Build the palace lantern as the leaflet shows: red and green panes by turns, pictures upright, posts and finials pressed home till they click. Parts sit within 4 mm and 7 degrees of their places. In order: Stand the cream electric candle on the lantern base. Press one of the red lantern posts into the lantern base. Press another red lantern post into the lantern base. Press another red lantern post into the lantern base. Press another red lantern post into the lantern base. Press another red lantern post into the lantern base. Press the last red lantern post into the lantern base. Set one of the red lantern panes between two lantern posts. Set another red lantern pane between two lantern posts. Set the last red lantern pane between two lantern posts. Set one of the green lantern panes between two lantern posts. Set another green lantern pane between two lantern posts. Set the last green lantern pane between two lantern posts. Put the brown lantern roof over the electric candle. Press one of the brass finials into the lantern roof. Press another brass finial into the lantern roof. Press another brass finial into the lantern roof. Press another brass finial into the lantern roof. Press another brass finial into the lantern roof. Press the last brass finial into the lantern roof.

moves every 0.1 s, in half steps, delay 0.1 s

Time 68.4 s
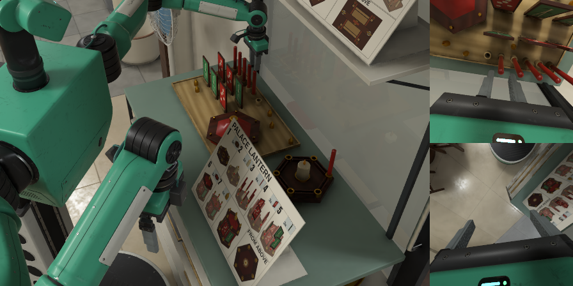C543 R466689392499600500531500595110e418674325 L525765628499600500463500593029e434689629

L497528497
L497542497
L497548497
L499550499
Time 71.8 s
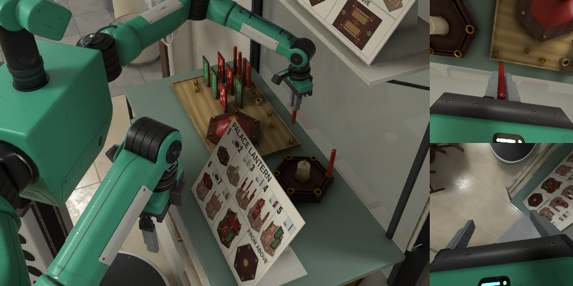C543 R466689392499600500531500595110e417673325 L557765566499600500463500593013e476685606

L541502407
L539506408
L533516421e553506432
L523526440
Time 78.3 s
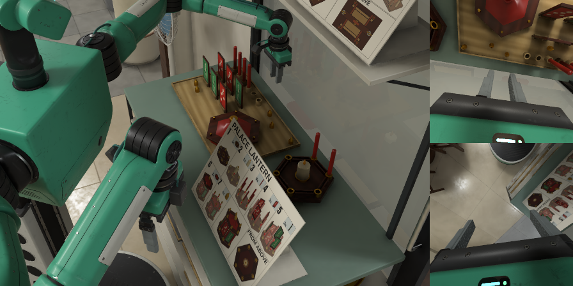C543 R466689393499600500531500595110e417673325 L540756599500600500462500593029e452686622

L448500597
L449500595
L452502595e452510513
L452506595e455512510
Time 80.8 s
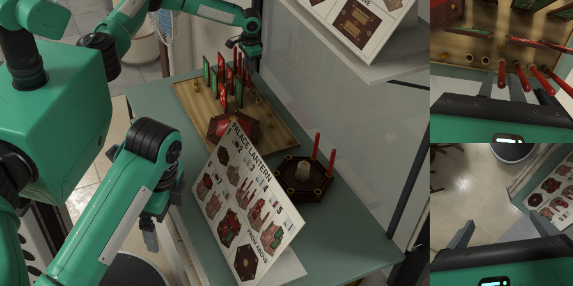C543 R466689392499600500531500595110e417673325 L521779638499600500463500593029e434689629

L499526499
L497512497
hold
hold
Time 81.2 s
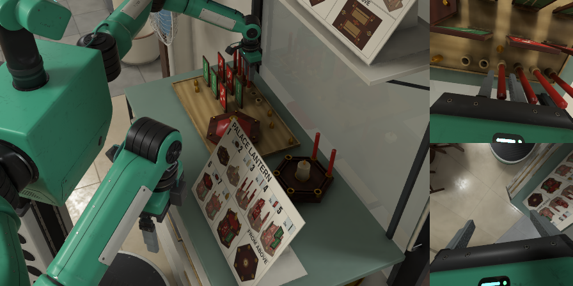C543 R466689392499600500531500595110e417673325 L521784638499600500463500593029e437689628

L497496500501500499471
hold
hold
hold
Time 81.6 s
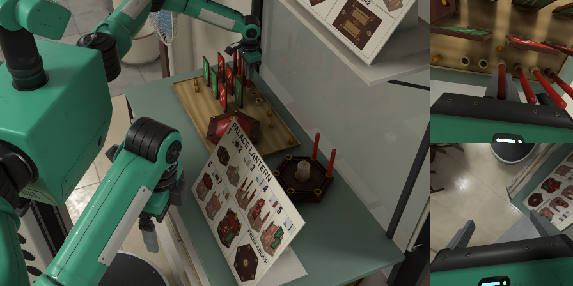C543 R466689392499600500531500595110e417673325 L521784638500600500463500593013e437689628

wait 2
L499476499
L498452496
L500436486
L505432472
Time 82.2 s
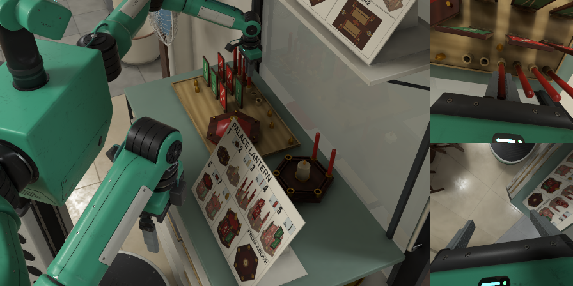C543 R466689393499600500531500595110e417673325 L521779638500600500463500593013e434689629

L517444444
L528460417
L535474404
L535480404
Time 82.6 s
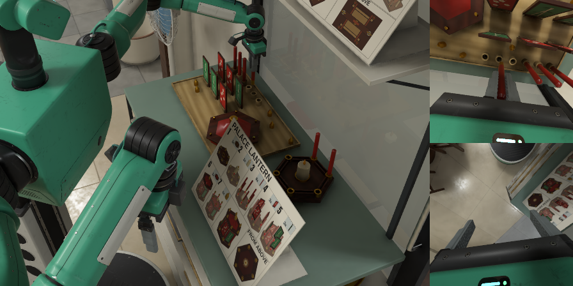C543 R465689392499600500531500595110e417673325 L525767626500600500463500593013e435688629

L536482403
L535482404
L535482404
L539480402
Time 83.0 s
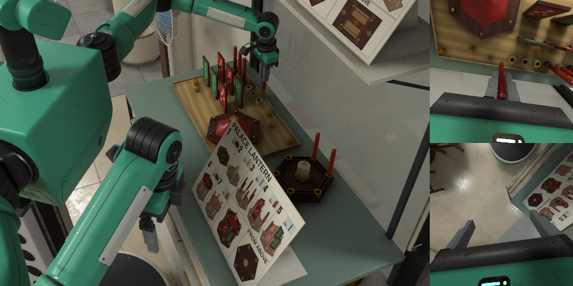C543 R466689392499600500531500595110e417673325 L533764605500600501463499593013e445688625

Re501500501 L539482405e567488469
L538482404e570484464
L538480404499498499500e567486461
L536482403
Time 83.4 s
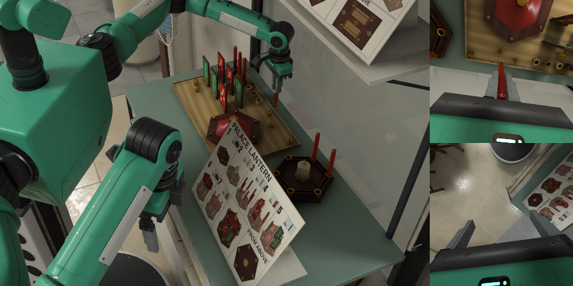C543 R466689392499600500531500595110e417673325 L543760584500600501463499593013e458685619

L536482403
L536484403
L535486404
L534488403e565486440
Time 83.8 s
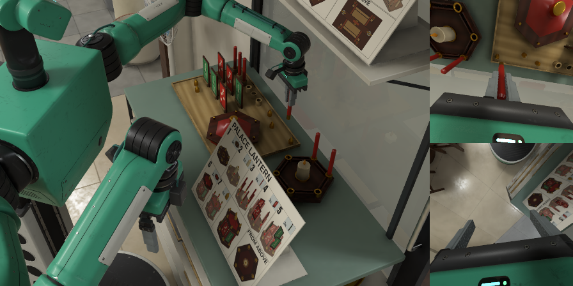C543 R466689392499600500531500595110e417673325 L552757563500600500462500593013e473684610

L532488401
L532490401
L531494400
L528500400
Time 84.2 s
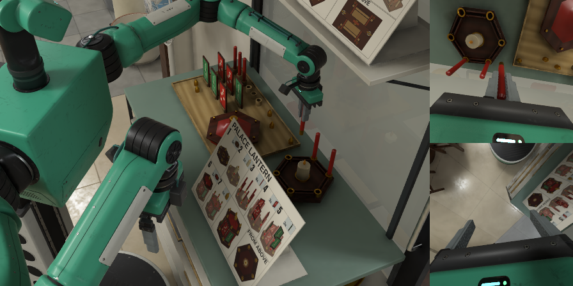C543 R466689392499600500531500595110e417674325 L560756541500600500462500593013e486681596

L526506399
L522512400e552502415
L517524403
L512534408499500499500
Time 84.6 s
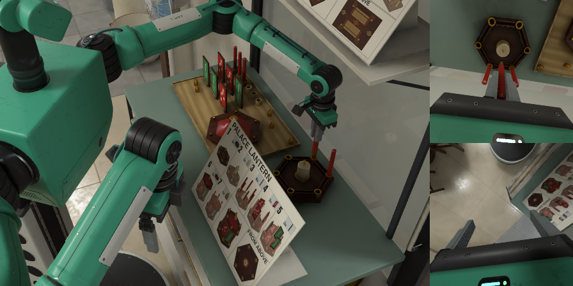C543 R466689392499600500531500595110e417673325 L566757519500600501462499593013e497682580

L504550422
L499560439
L499554469
L497540492
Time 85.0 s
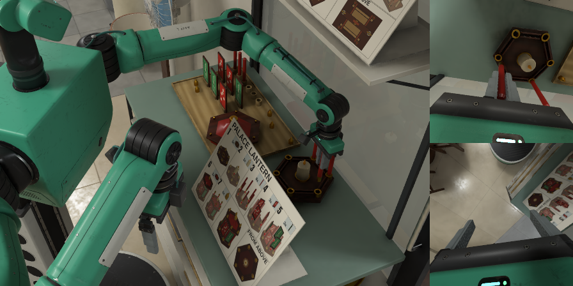C543 R466689392499600500531500595110e417673325 L568768502500600500462500593013e504688565

L496522502
L497506503500500500500e505498486
Le505496489
hold
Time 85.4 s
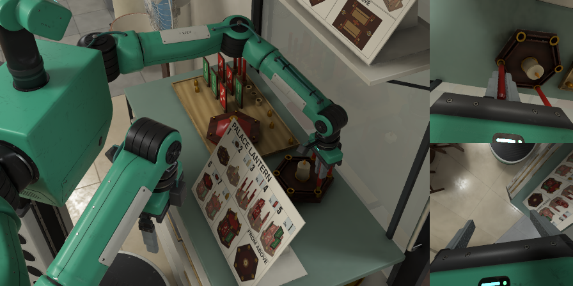C543 R466689392499600500531500595110e417673325 L568774501500600500462500593013e505690563

hold
hold
hold
L496498502
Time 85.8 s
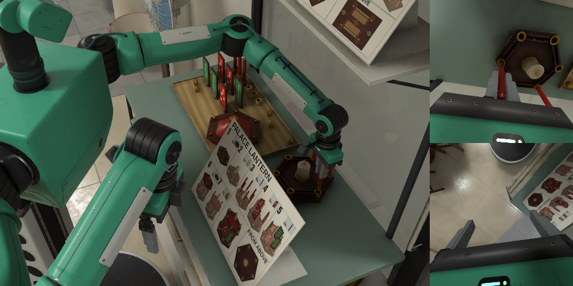C543 R466689392499600500531500595110e417674325 L568774501500600500462500593013e505690563

L496498504
hold
hold
hold
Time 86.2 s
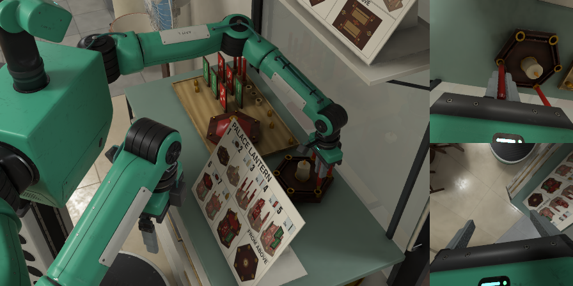C543 R466689392499600500531500595110e417674325 L568774501500600500462500593013e504690564

L497500497
L498504496
L500506497
L499506499
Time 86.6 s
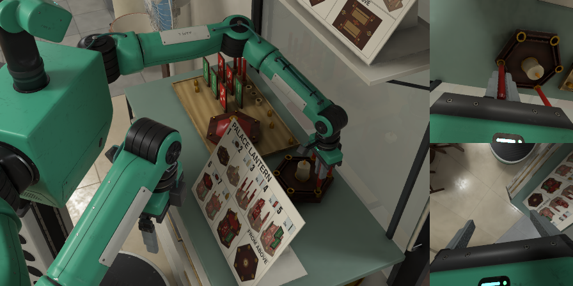C543 R466689392499600500531500595110e417674325 L568775501500600500462500593013e505690563

L497508500
L497510500
L499510501
L497508500
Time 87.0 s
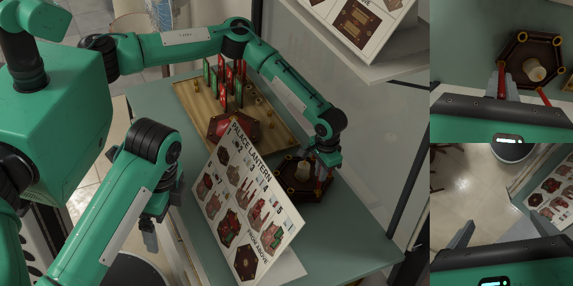C543 R466689392499600500531500595110e417674325 L568777500500600500462500593013e505691563

L497508500
L499508499
L497510500
L497510500
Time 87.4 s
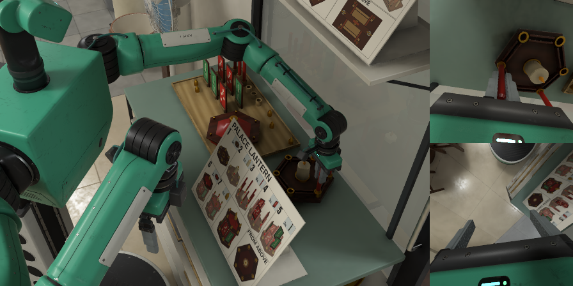C543 R466689392499600500531500595110e417674325 L569780500500600500462500593013e505693562

L497510500
L497514500
L497518500
L497524500
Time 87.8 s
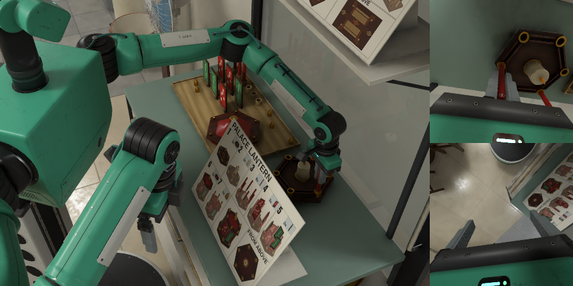C543 R465689392499600500531500595110e417674325 L568780500501600500462500592013e505694562

L500498500
L499498501
hold
hold
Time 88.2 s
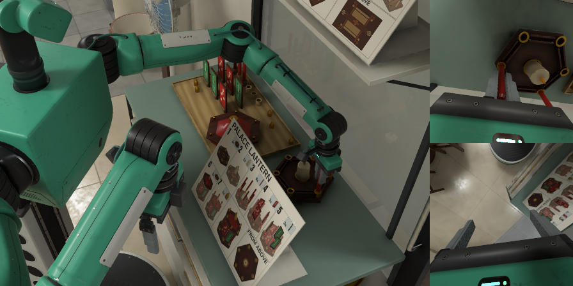C543 R466689392499600500531500595110e417674325 L569780500500600501462499593013e505694562

hold
hold
L497498500
L497496500
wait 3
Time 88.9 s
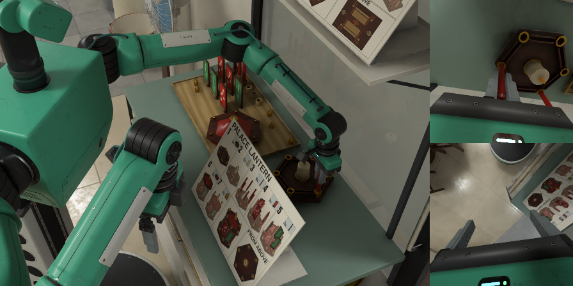C543 R466689392499600500531500595110e417674325 L569780500500600501462500593013e505694562

L497496500499500501513
hold
L497498500500500500500
hold
L497494500
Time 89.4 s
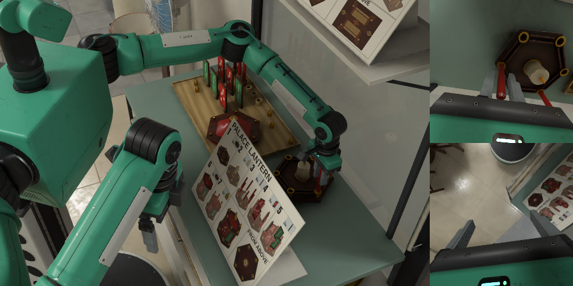C543 R466689392499600500531500595110e417674325 L568780500500600500462500593026e505694562

L497476500
L497452500
L497426500
Re503504500 L497406506e498456511
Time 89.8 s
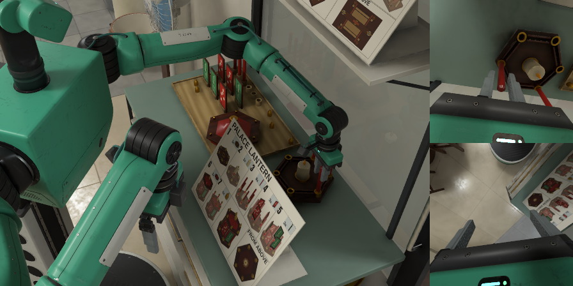C543 R466689392499600500531500595110e417674325 L568773500500600500462500593026e505692563

L490410526e490452526
Re501500501 L480424550
L474448577
L469468594
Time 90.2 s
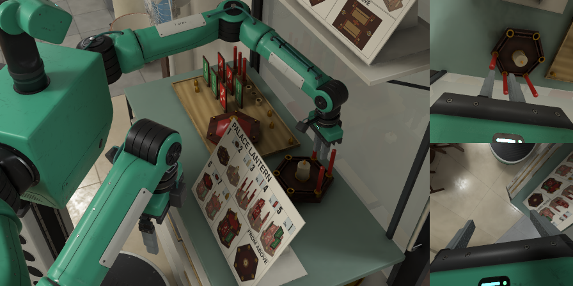C543 R466689392499600500531500595110e417674325 L566755508500600500462500593026e502682571

L464488603
L465494602
L464498600
L462498599500500500503
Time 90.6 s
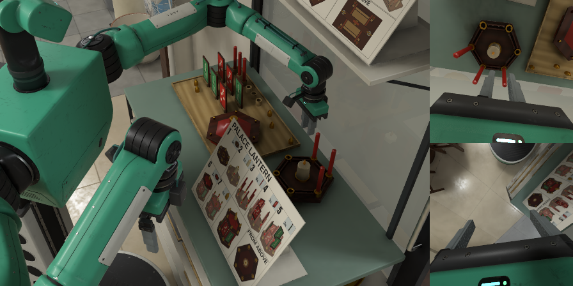C543 R466689392499600500531500595110e417674325 L559753530500600500462500593026e491681589

L464500600
L464502600e441500560
L462502602
L462500599
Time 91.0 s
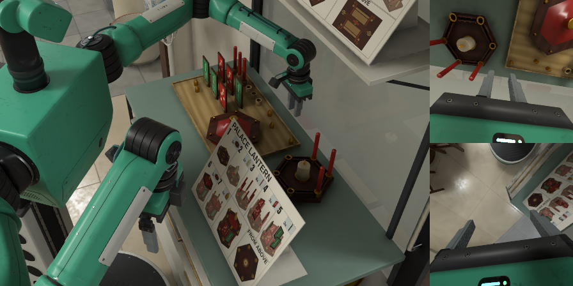C543 R466689392499600500531500595110e417674325 L551754552500600500462500593029e478682605

L462500602
L462500599
L462498599
L462498599
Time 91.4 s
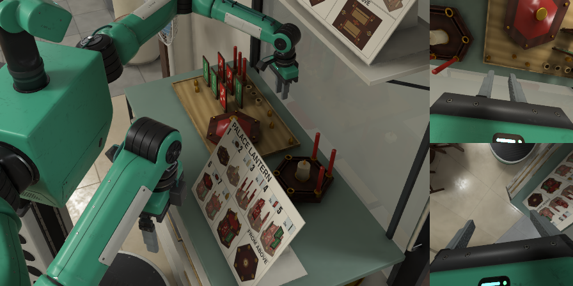C543 R466689393499600500531500595110e417674325 L543754574500600499462500593029e463685617

L461498600
L461498598
L461496600
L461496600
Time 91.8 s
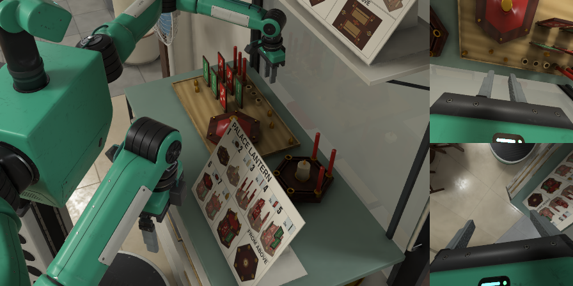C543 R466689392499600500531500595110e417674325 L535754597500600499462501593029e448688624

L462498599503502500500
L464500597
L462500599
L462500599
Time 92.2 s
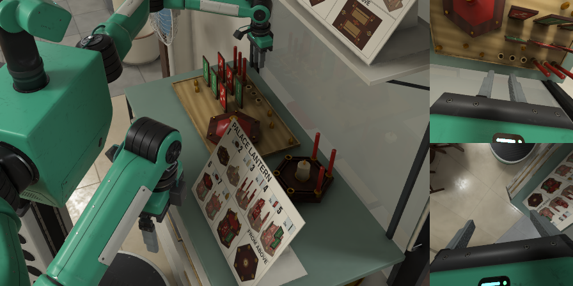C543 R466689392499600500531500595110e417674325 L527755619500600500463500593029e435690628

L462504599e468512505
L465512596e475514504
L469522586
L473532570
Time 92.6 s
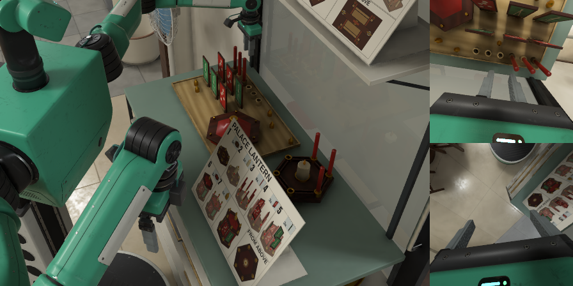C543 R466689393499600500531500595110e417674325 L519757641500600500463500593029e427692630

L483536542
L492534514
L497520500
L499504499
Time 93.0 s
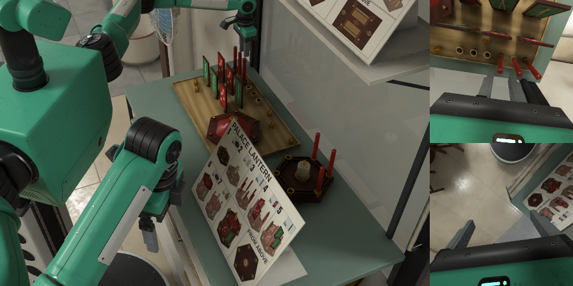C543 R466689392499600500531500595110e417674325 L516765649500600500463500593029e426692630

hold
hold
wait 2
L498496496
L497496494
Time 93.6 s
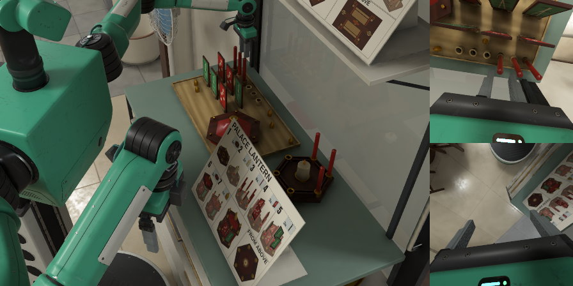C543 R466689392499600500531500595110e417674325 L516765649500600500463500593029e427692630

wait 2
L499496499
hold
L499504499
L499520499
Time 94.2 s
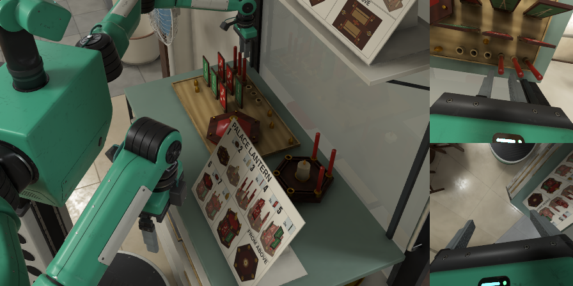C543 R466689392499600500531500595110e417674325 L517765648500600500463500593029e427692630

L499536499
L499544499
L499550499
L499552499
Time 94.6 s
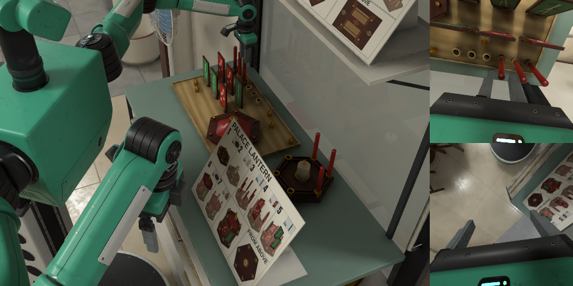C543 R466689392499600500531500595110e417674325 L517772648500600500463500593029e429691630

L499544499
L496534499
L496520499
hold
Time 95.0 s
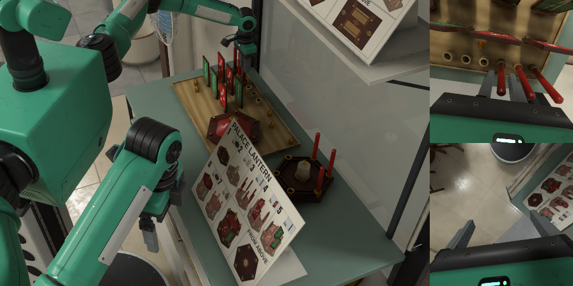C543 R466689392499600500531500595110e417674325 L517783648500600501463499593029e433690629

L499498499
L499496499500500500471
hold
hold
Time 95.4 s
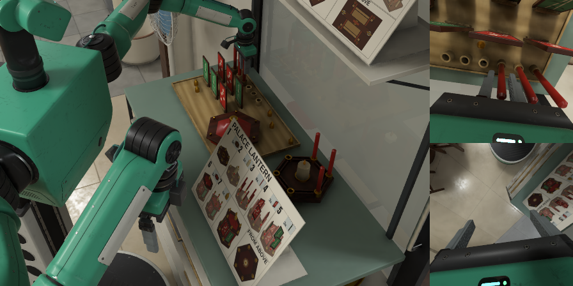C543 R466689392499600500531500595110e417674325 L517784648500600500463499593018e434690629

hold
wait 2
L499476499
L498452496
L501436484e477506504
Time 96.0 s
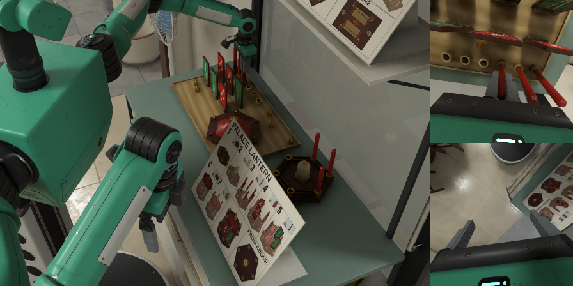C543 R466689393499600500531500595110e417674325 L517782648500600501463499593013e433690629

L505432469e483510503
L514444442
L524462416
L528478403
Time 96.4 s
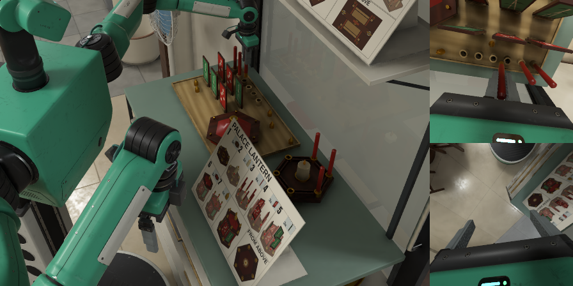C543 R465689393499600500531500595110e417674325 L519769641500600500463500593013e429692630

L526488399
L526492396
L523496399
L525498397
